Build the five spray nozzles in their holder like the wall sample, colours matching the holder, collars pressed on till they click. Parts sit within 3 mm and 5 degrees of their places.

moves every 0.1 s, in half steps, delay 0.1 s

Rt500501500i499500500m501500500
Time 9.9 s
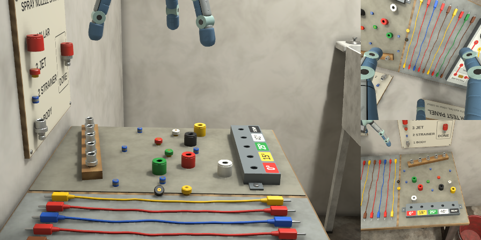C518 R491519403500600500478500403142t500418647i571541647m429541647e568422382

R500502502500504500500t500512500i490494500m510494500
R499506506500508500500
R498512512500514500500t500510499i491495499m509495499
R497520518500520500500t500507499i491495499m509495499
R495528526500524500500t500506500i490495500m510495500
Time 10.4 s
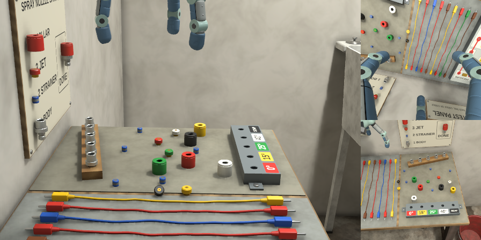C518 R491521405499600500470500405121t500431647i559534647m441534647e567422383

R492536531500524500500t500505500i490494500m510494500
R491542537500522500500t500506500i489494500m511494500
R490546541500524500500t500507500i490494500m510494500
R492546541500524500500t500508500i490494500m510494500
R490546541502524500500t500509500i490494500m510494500
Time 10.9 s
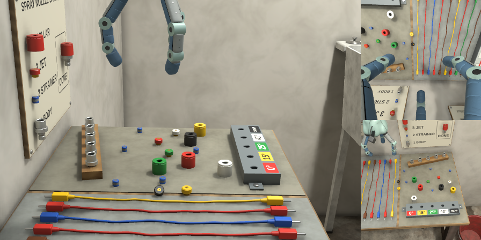C518 R488532415500600499449499414090t500441646i544525647m456525647e559425387

R490546543502524500500t500509500i490494500m510494500
R488546540500522500500t500509500i490494500m510494500
R486546540500522500500t500511500i490494500m510494500
R484546540502524500500t500512500i490494500m511494500
R482548539502524500500t500512500i489494500m511494500
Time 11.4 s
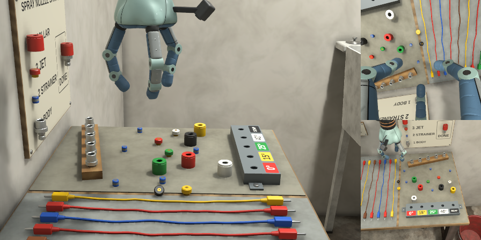C518 R485546427500600500429500429053t500459647i527516647m473516647e547432395

R481548537500524500500t500512500i494496500m506496500
R477546536500524502500t500512500i495497500m505497500
R473546534502524502500t500512500i497498500m503498500
R470546531502524500500t500504498i492495497m508495497
R466544528500524500500t500516493i476486487m524486487
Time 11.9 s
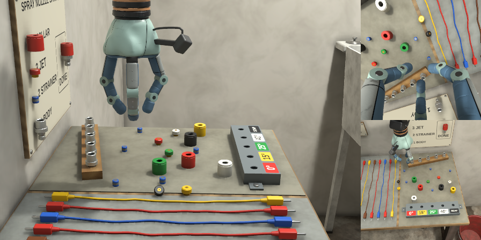C518 R479558436500600500416500446030t500476647i520511647m481511647e538439402

R463544525500524500500t500506498i493496497m507496497
R459542521502524500500t500514495i487492492m514492492
R456538516502524500500t500494504i512508506m488508506
R455532512500522502500
R458526508500522502500
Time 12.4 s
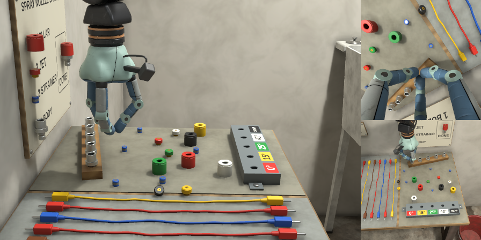C518 R466570442500600500405500468016t500482645i514507645m487507645e526453409

R465522503500524500500
R476514499502520500500
R484508501502516502500
R492504500500510502500
hold
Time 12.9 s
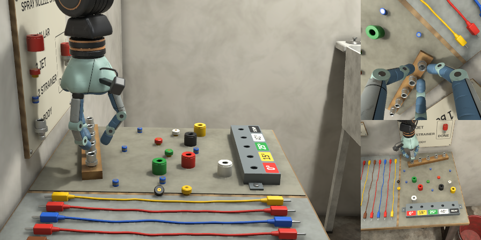C518 R460574443500600500401500485026t500479646i518511646m482510646e522459410

hold
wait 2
R498516500
R496534499
R496536499
R498528500
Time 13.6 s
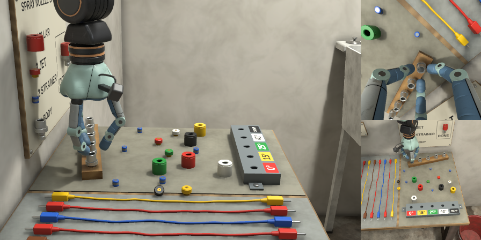C518 R460579443500600500401500485026t500479646i518511646m482511646e520462411

R500514500
hold
R500500500
hold
Rt500504500i496498500m504498500
hold
Rt500504500i496498500m504498500
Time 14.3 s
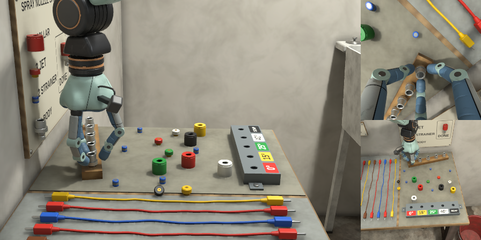C518 R459581443500600500401500485023t500481646i517510647m483510647e519463411

Rt500504500i496498500m504497500
Rt500504500i496498500m504497500
Rt500504500i496497500m504497500
Rt500502499i498498498m503498498
Rt500505497i494496496m507496496
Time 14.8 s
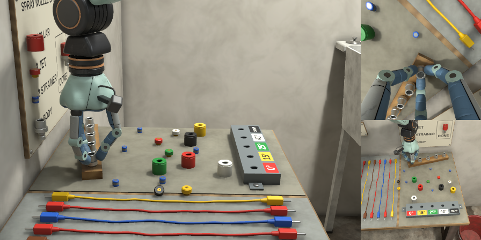C518 R459581443500600500401499485014t500485647i513508647m487507648e519463411

Rt500508496i490494494m511494494
Rt500508496i489494494m510494494
R500498500
R500486500
R506472499i489495495
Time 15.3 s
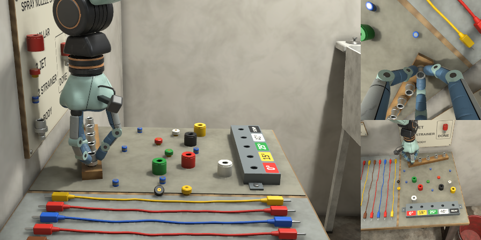C518 R459580443500600500401499485012t500485646i513507646m489507646e519462411

R539470497
R574474498
R596482496
R607490494
R611494493500500498500
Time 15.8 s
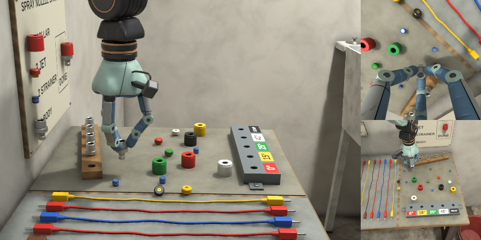C518 R480574442499600500401499485012t500485646i513507646m488507646e531448409

R609496494
R609496494
R613496493
R613496493
R607496494
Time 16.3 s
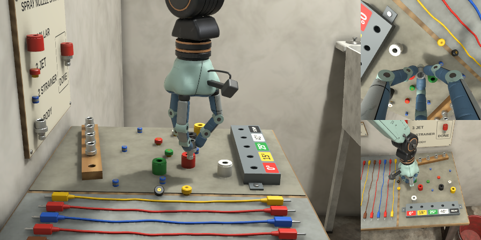C518 R507573440499600500401499485012t500485646i513507646m488507646e542439408

R605496496
R597496494i489496494m508493495
R570496495
R541498498
R518500499
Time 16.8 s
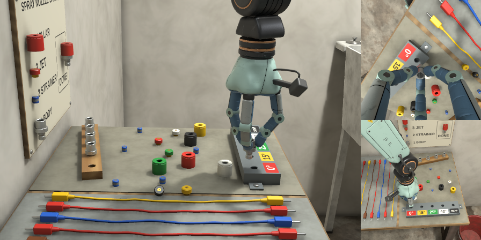C518 R531572439499600500401499485012t500485646i512507646m488506646e553432407

hold
Rt500508496i491495495m510494494
hold
hold
R500510502502500498500
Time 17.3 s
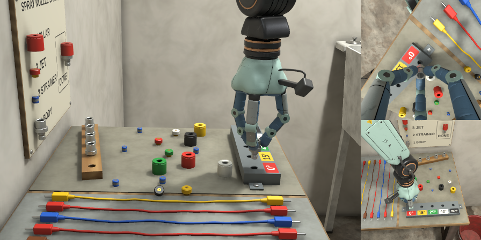C518 R533572439500600500401500485012t500485646i512507646m488507646e554432407

R500520502
R500520502502500498500
R502518502
R502516500
R500516500
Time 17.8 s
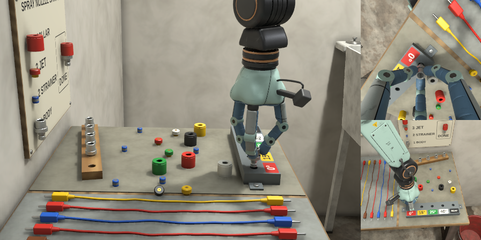C518 R533577440501600502401501485012t500485646i512507646m488507646e551435410

R500518500
R500518500
R500510500
hold
hold
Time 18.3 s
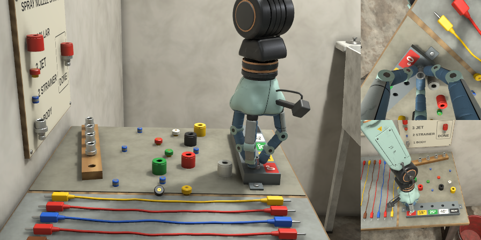C518 R533581440501600502401501485012t500485646i512507646m488507646e549437412

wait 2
R500502500t500504498i495497498m505497498
Rt500500501i499500500m501500500
Rt500498500i502501500m498501500
Rt500496500i503502500m496502500
Rt500496499i504502499
Ri503502500m497502500
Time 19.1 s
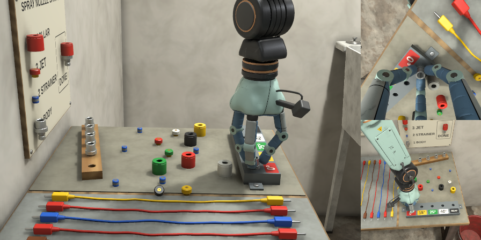C518 R533581440501600502401501485018t500482646i514508646m485508646e549437412

Rt500498500i503502500m497502500
R500498500t500497501i503502501m497502500
R500488500m497502500
R496474501i502501500
R477460504t500499500
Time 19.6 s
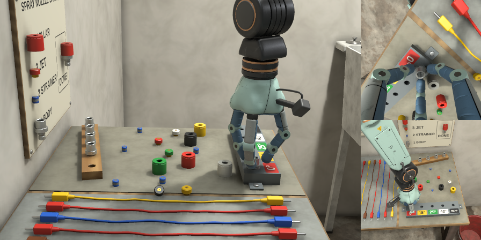C518 R533580440501600502401501485027t500478647i518511646m481511646e549436412

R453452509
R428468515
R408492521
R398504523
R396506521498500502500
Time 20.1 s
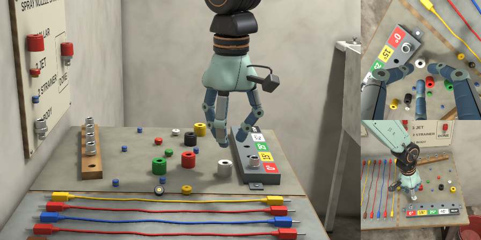C518 R515572444502600502401502485029t500477647i519511646m480511646e545437408

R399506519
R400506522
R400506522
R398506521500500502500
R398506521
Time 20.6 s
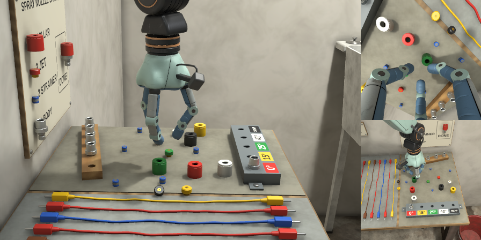C518 R489573449501600501401502485029t500477647i520511646m480511646e535446412

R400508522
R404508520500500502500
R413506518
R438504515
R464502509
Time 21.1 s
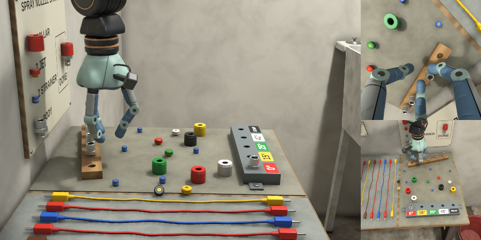C518 R461575454501600500401501485029t500477647i520511646m480511646e521464416

R483500503
R496500501500500502500
hold
hold
hold
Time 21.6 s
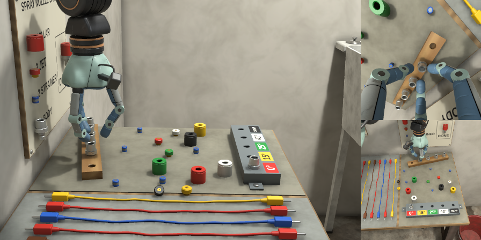C518 R458575455500600500401500485029t500477647i520511646m480511646e520465416

R496520499t500505500i497498500m504498500
R494538499
R494532501t500505500i497498500m504498500
R498518500t500505500i496498500m504498500
Rt500505500m504498500
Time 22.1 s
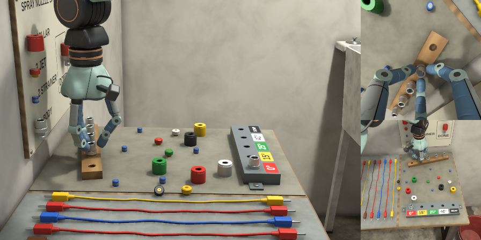C518 R457581455500600500401500485022t500482647i517510646m483510646e518469417

Rt500505500i496498500m504498500
Rt500505500i496498500m504497500
Rt500502499i498499499m502498499
R500490500t500505497i494496496m507496496
R504478501t500508495i490494494m511494493
